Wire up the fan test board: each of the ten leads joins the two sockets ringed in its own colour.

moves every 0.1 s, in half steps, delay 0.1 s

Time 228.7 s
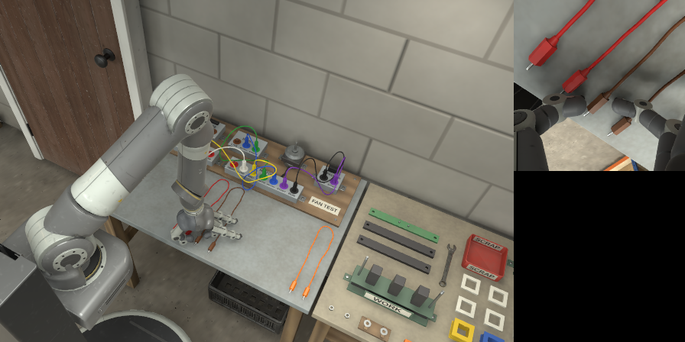C551 R475823440505600501596495526031t500472658i530625657m500526661r470624657e474658417

hold
hold
Rt500503500m500495500
Rt500503500m500495500
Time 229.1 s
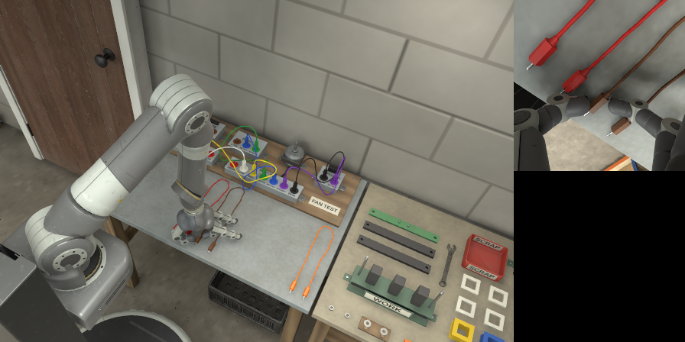C551 R475823440505600501596495526021t500476658i530625657m500521660r470624657e474658417

Rt500503500m500495500
Rt500504500m500495500
Rt500504500m500495500
Rt500504500m500495500
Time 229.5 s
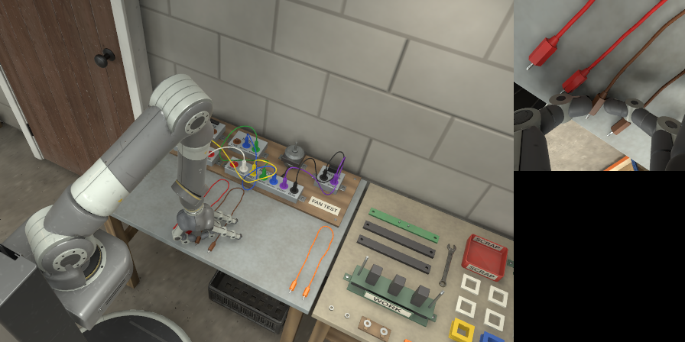C551 R475823440505600501596495526013t500479658i530625657m500515660r470624657e474658417

Rt500501499m500498499
Rt500503497i500497503m500493495r500497503
Rt500506495i500493506m500488492r500493506
Rt500507496i500491508r500491508
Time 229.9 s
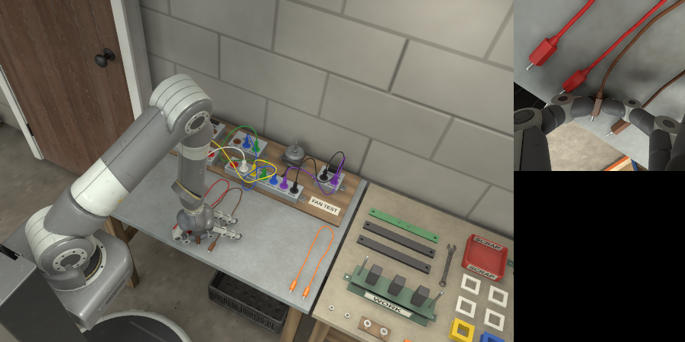C551 R475823440505600501596495526007t500481657i530623658m500512659r470623659e474658417

Rt500508497i500492506m500488495r500492506
Ri500492506r500492506
Ri500493505m500488494r500494505
Rt500509496m500486492
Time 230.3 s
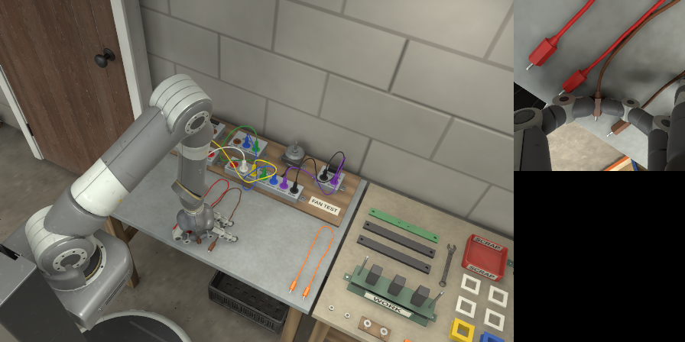C551 R475823440505600501596495526005t500482657i530610669m500511660r470610669e474658417

R500496500i500499500r500499501
R500490500r500498501
R498480501r500496502
R498472501
